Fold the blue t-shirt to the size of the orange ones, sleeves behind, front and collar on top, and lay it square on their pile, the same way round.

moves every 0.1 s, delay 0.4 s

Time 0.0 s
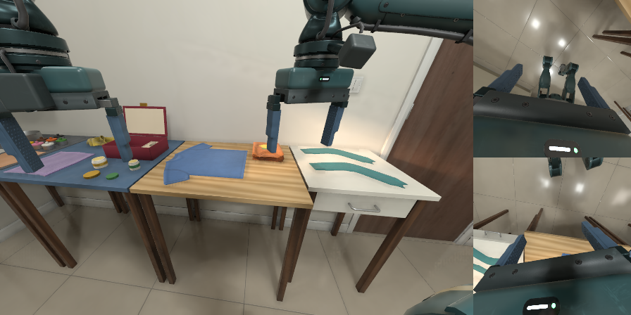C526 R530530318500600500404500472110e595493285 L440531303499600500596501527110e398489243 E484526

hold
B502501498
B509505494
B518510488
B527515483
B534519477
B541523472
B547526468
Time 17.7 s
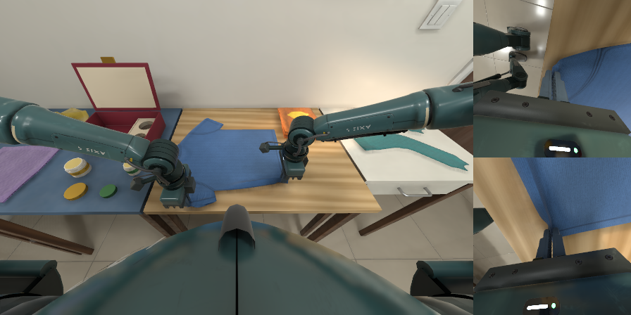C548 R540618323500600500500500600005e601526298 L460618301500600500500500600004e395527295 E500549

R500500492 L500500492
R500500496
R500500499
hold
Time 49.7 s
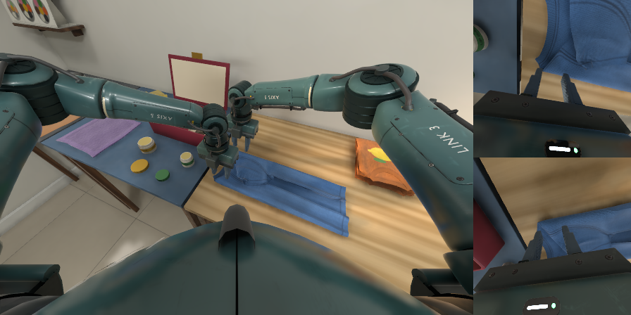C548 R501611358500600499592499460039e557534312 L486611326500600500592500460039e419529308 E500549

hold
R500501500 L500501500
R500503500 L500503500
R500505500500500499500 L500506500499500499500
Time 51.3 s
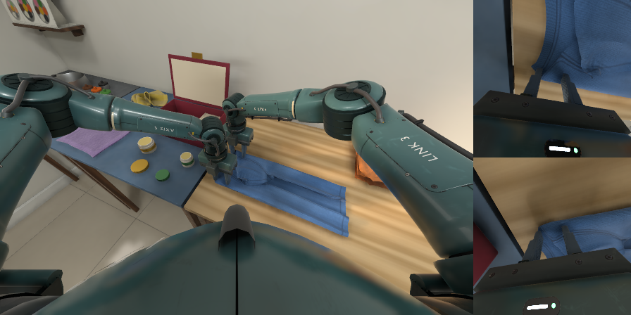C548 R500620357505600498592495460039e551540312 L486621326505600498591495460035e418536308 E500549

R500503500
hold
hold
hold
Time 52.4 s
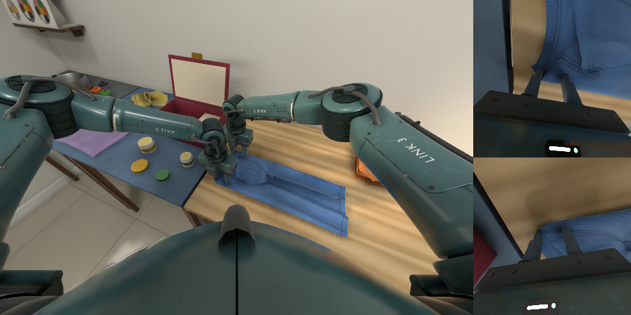C548 R500621357505600498591495460039e551541312 L486621326505600498591495460037e418536308 E500549

R503503499 L503503498
R503503499500500500494 L503503498500500500495
R504503499 L503503498
R503503499500500500494 L503503498499500500494
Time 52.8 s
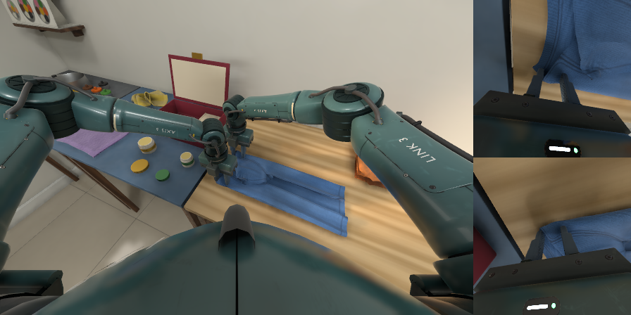C548 R500621357505600498591495460028e552541312 L487621326505600498591495460028e419536309 E500549

R504503499 L503503498
R503504498500500500495 L503503498500500500495
R504504498 L503503498
R504504498499500500493 L503503498499500500494
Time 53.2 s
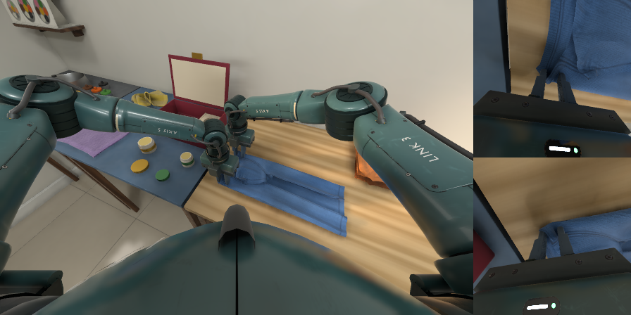C548 R502620357505600498591495460017e553540312 L488621326505600498591495460017e420536309 E500549

R504504498499500500493 L503503498499500500494
R504504498 L502503498
L502503498
hold
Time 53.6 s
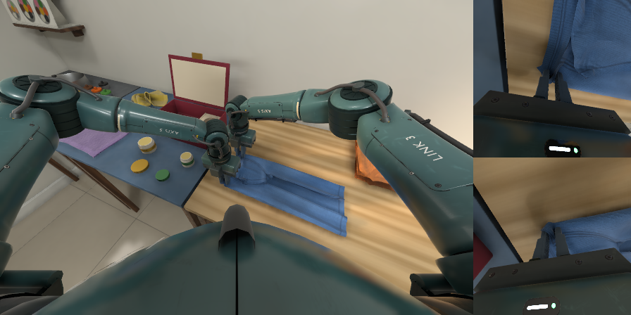C548 R503620356505600498591495460007e555539312 L489621325505600498592495460006e420536309 E500549

hold
hold
R502502499 L501501498
R502499499 L501499498
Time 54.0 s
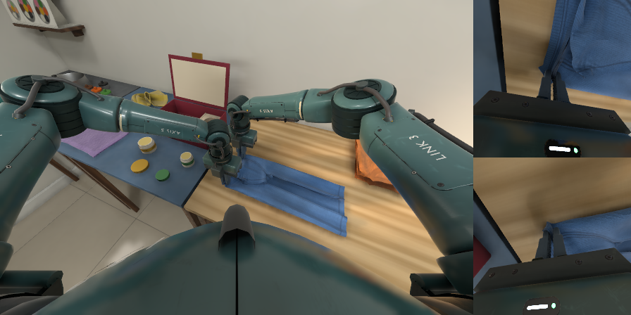C548 R503620356505600498591495460007e556539312 L490621325505600498592495460006e421536309 E500549

R503495499 L502494498500500500490
R504489499 L503489498
R505484498 L504483498
R506480498 L506480497
R507479497500500501500 L508480496500500501500
R508480496501500502500 L508481495500500502500e508485501
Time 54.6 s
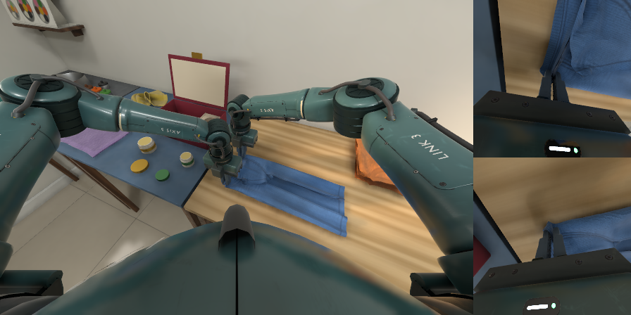C548 R504619355505600498591495460006e557537312 L491619324505600498591495460004e421535309 E500549

R510481495 L510480495500500502500
R511481495501500502500 L511481495500500502500
R512482495501500502500e519483495 L512483494501500502500
R513484494501500502500 L513484493501500502500
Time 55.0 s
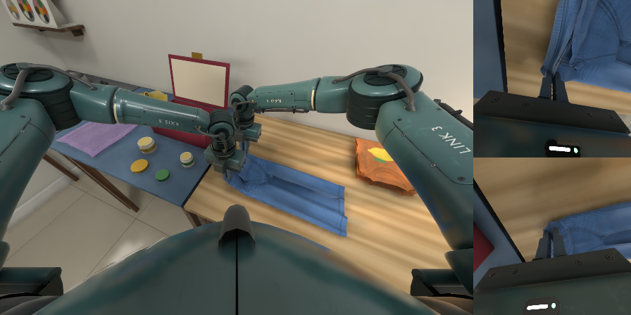C548 R507609354503600498591496460006e563531311 L494610323504600499592496460004e423530309 E500549

R514486493501500503500 L514485493501500503500
R515487493501500503500 L515486493501500503500
R516488493501500503500 L516488492501500503500
R516489493501500503500 L516490492501500503500
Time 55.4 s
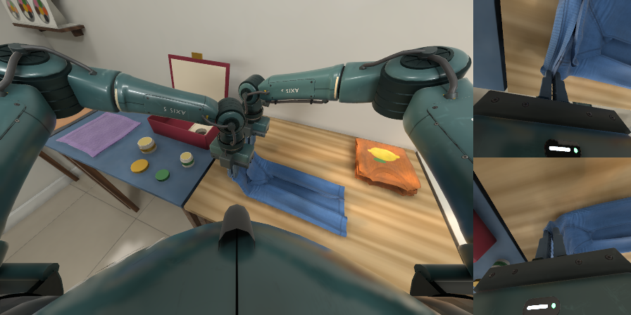C548 R513601351501600500592499460006e572524310 L499602320501600500592499460004e428525310 E500549

R515492493501500502500 L516492492501500503500
R513494494501500502500 L513494494
R509497496 L508496496501500501500
R505498498 L505498497500500501500
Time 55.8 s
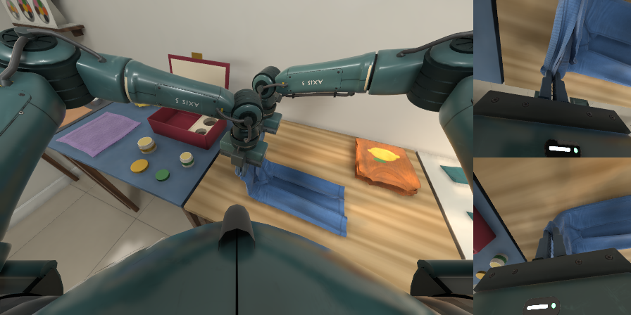C548 R520596348496600502591505460006e582521306 L506597317496600502592504460004e436521310 E500549

hold
hold
hold
hold
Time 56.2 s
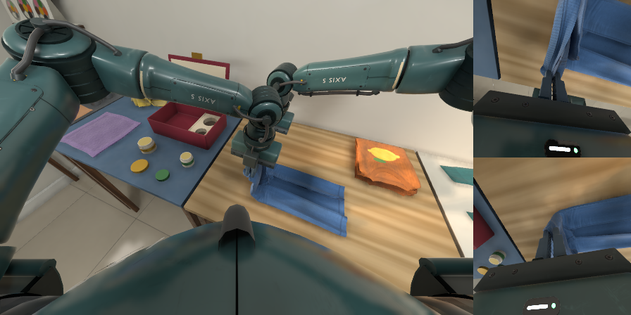C548 R523594346494600503591507460006e587520304 L510595315494600503591507460004e442520310 E500549

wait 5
B499498500
B497494500
B494488500
B491481500
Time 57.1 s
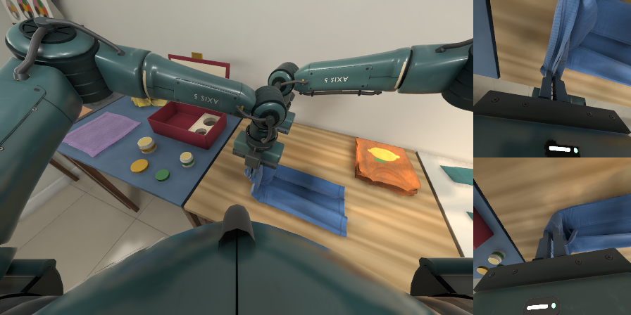C548 R524594346494600503591506460006e587520304 L510595315494600503591507460004e442520310 E500549

B489476500
B487472500
B486469500
B484466500
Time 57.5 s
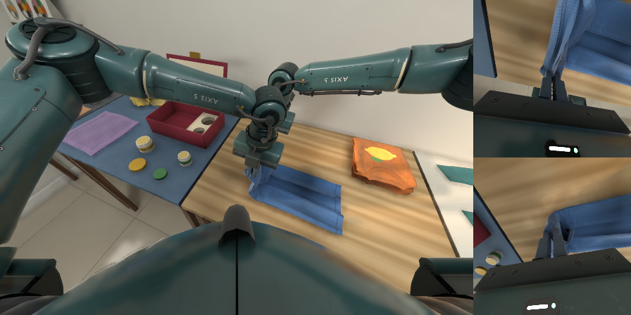C548 R524594346494600503591506460006e588520304 L510595315494600502591506460004e442520310 E500549

B484465500
B484465500
B484467500
B485470500
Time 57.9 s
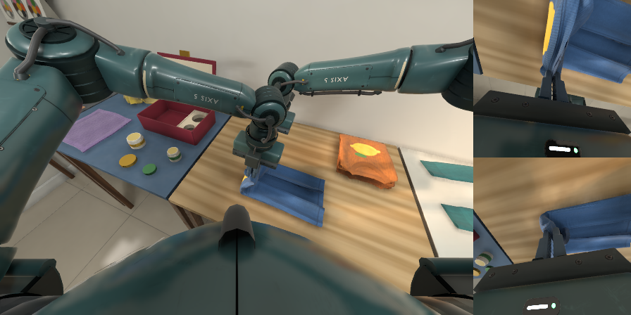C548 R524594346494600503591506460006e588520304 L510595315494600502591507460004e442520310 E500549

B487473500
B490477500
B492482500
B495488500
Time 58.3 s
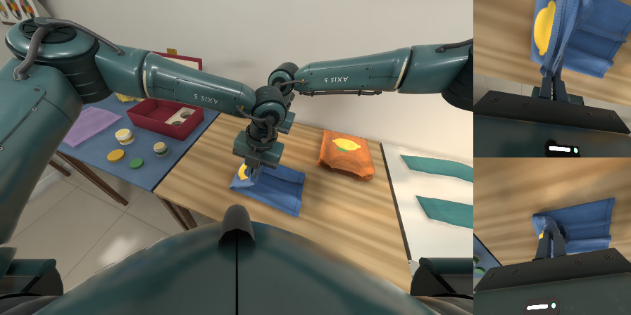C548 R524594346494600503591507460006e586520305 L510595315494600503591507460004e440520311 E500549

B498495500
hold
hold
hold
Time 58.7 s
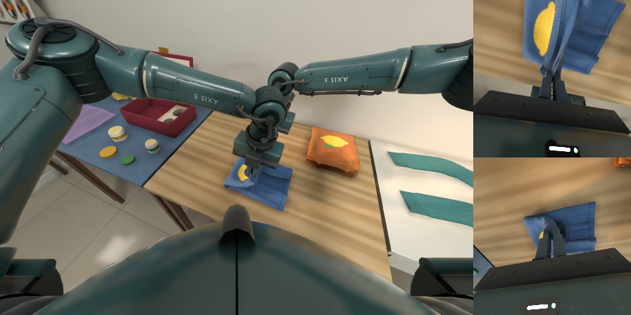C548 R524594346494600503591507460006e587520304 L510595315494600503591507460004e441520310 E500549

hold
hold
hold
R501501499 L501501499
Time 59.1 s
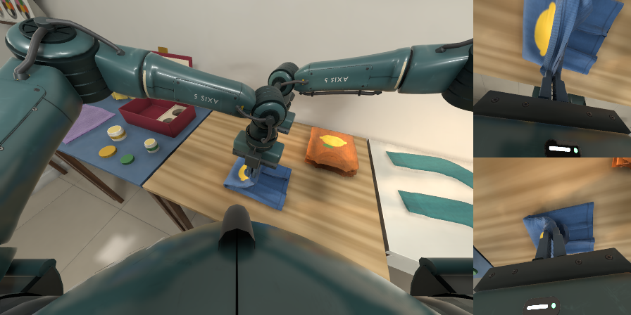C548 R524594346494600503591507460006e588520304 L510595315494600503591507460004e442520310 E500549

R503502499501500501500 L503502498501500501500
R506504498501500503500 L506504497501500503500
R508506496501500504500 L508505496502500504500
R510508495502500505500 L510508494502500505500
R511509495503500506500 L511509494503500506500
R511510495503500506500 L511511494503500506500
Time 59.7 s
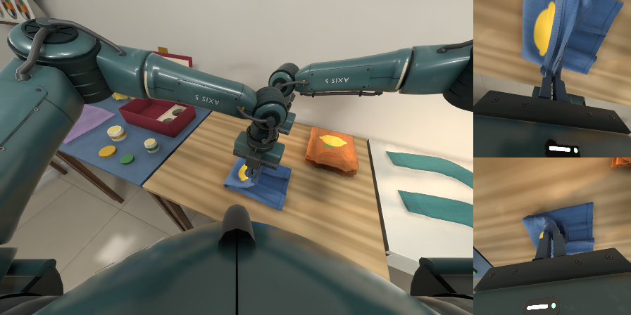C548 R525595346493600503591508460006e590520303 L511595315493600503591508460004e444520310 E500549

R510511495503499506500 L510511494502500506500
R508512495503499506500 L509512494502500506500
R508513496503500506500 L508512495503500506500
R508513496502500505500 L508513495503500505500
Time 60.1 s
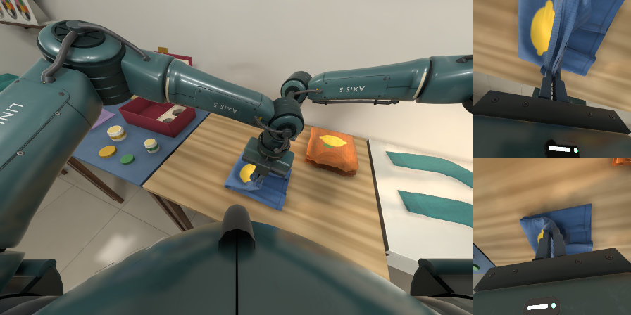C548 R529598344485599507590517460006e598523299 L515599313485599507590517461004e454521310 E500549

R508513496502500505500 L508513495502500505500
R507514496502500505500 L507514496502500505500
R506515497502500505500 L506515496502500505500
R505513498502500504500 L505513497502500505500
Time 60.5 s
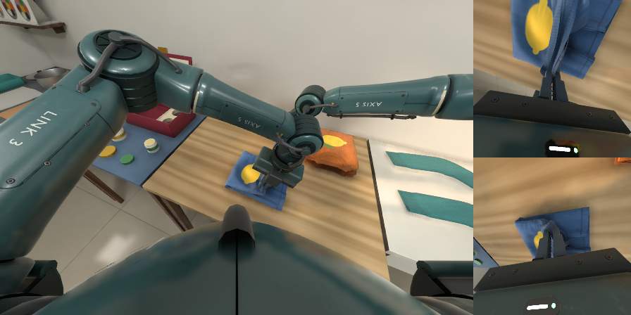C548 R533604342476596511588526461006e605527294 L519604310476597511588526461004e464524308 E500549

R504511498502500503500 L504510497501500504500e510512497
R502508499501500503500 L502508498501500502500e506512499
R501505500501500502500 L501505499501500501500e503510500
L500502500500500501500e501506500
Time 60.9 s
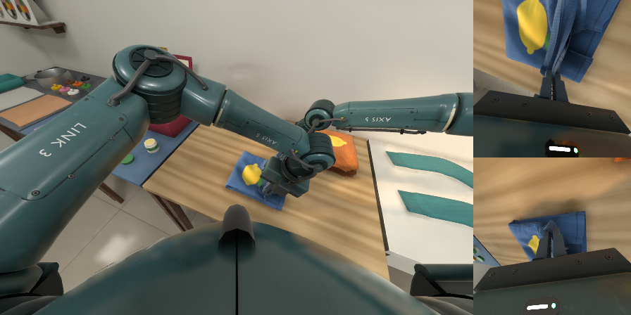C548 R535610340469594513586534462006e610532291 L522610309469594514586534462004e473528306 E500549

Le501503500
R500500500
hold
hold
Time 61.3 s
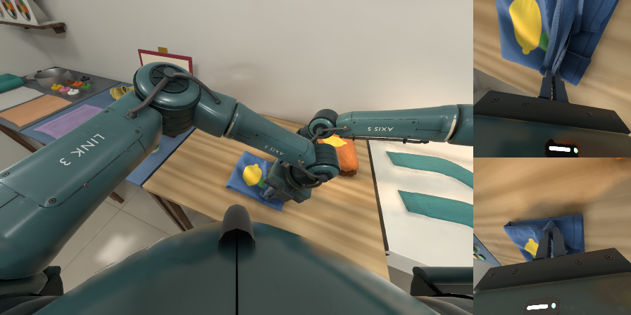C548 R536613340465593515585538463006e612534290 L523613308466593515585537463004e474532305 E500549

hold
hold
hold
hold
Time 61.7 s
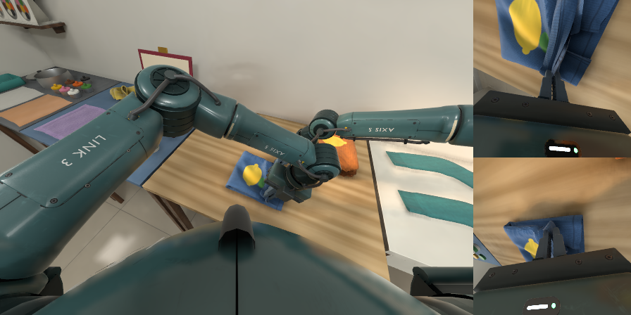C548 R536613339466593515585538463006e612533290 L523613308466593515585537463004e474532305 E500549

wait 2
R502500500500500500508 L502500499500500500510e501504500
R503500499500500500517 L503500498500500500519e502507500
R504500498 L504500498e501507500
R504500498500500500511 L503500499500500500517e503503499
R503501498 L503501499
R503500498500500500510 L504500499500500500510
R504499499 L504499498
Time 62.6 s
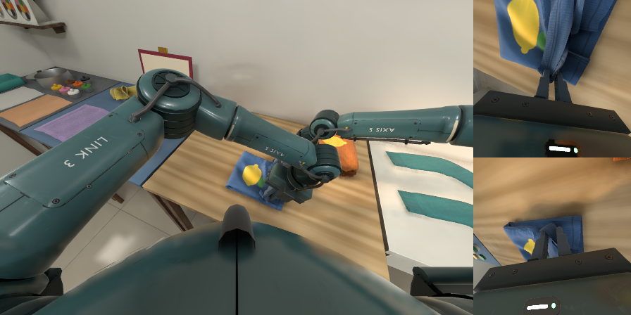C548 R537613339466593515585538463023e612533289 L524613308466593515585537463021e474534305 E500549

R504500498 L503500498
L502500499
hold
hold
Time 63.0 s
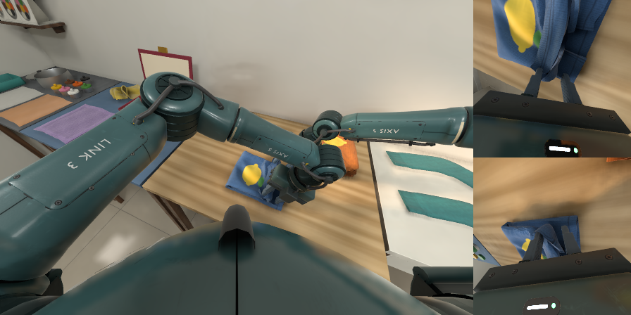C548 R539612339466593515585538463042e614533288 L526613307466593515585537463042e476534305 E500549

R500500500
R501500500499500499500 L501500500500500499500
R502500499498500497500 L503500499499500497500
R503500498498500495500 L504500499498500496500
R505500497498500494500 L506500498497500494500
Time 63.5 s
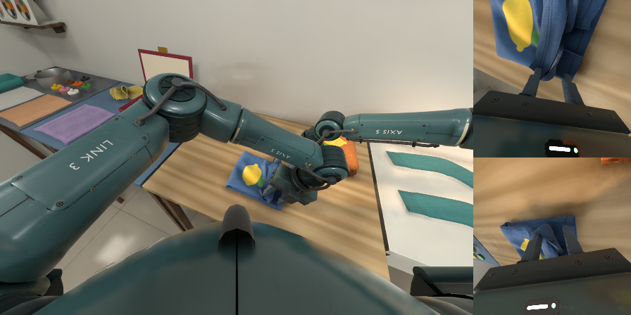C548 R540613338466593515585538463042e614533287 L527613307466593515585537463042e476534305 E500549

R507500496497500493500 L508500498497500493500
R509500496496500493500 L509501497497500492500
R510500496496500492500e494491505 L510501496497500492500
R511501495497500492500 L511501495496500492500
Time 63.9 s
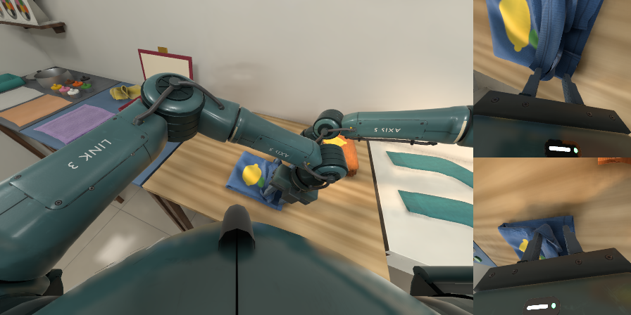C548 R541613338471595513587532462042e613532288 L528613306470595513587533462042e474535305 E500549

R513501494497500492500 L513501495496500492500
R516501493496500492500 L516501494496500492500
R517502492496500492500 L517501493497500492500
R516502493496500491500 L516502492497500491500
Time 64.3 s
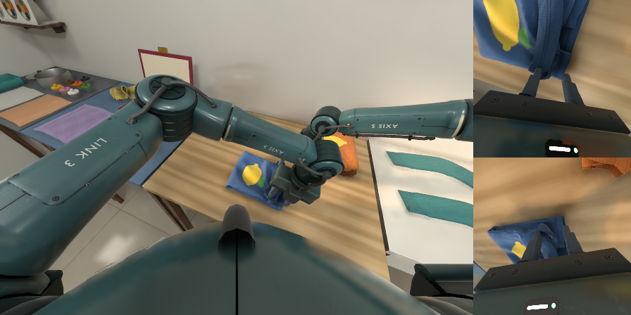C548 R545613336481598508590520461042e611529290 L532613305482598508590520461042e471536307 E500549

R513501494497500492500 L513501493496499492500
R509497497497497493500 L509497497497497493500
R506493499497495494503 L505493498497495494503
R504488501497494495500 L502489498497494495500
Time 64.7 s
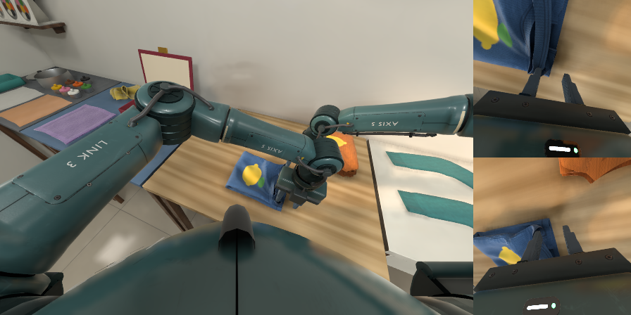C548 R552614333494600502591507460042e610528290 L539614302494600503591507460042e471539307 E500549

R503484501498493496500 L502485498498494496500
R502484502498494497500 L501484499498494497500
R502486502498496497500 L500486499498495497500
R501490502499498498500 L500490500
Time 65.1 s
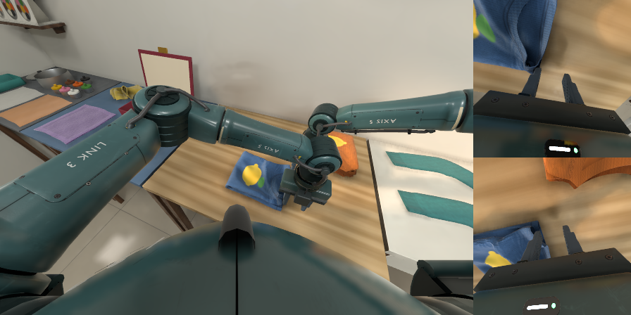C548 R555612331504600498593496465045e608526292 L542612300504600498593496465045e467539308 E500549

R500494501500498499500 L500494500500499499500
R500497500 L501497499
R500499500
L500500500
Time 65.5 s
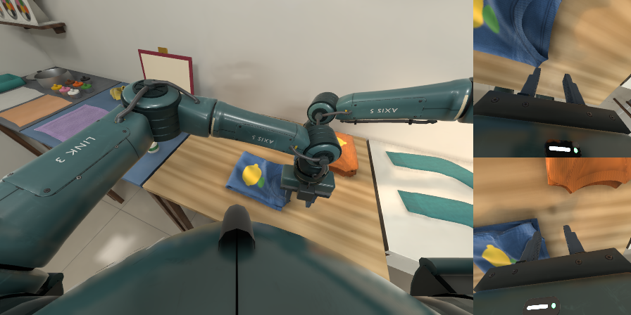C548 R556605332509600496596490472045e607523292 L543606300509599496596490473045e465537309 E500549

hold
hold
R500500501499499500500 L499500500500498500500
R499500502499497501500 L498499499500497500500
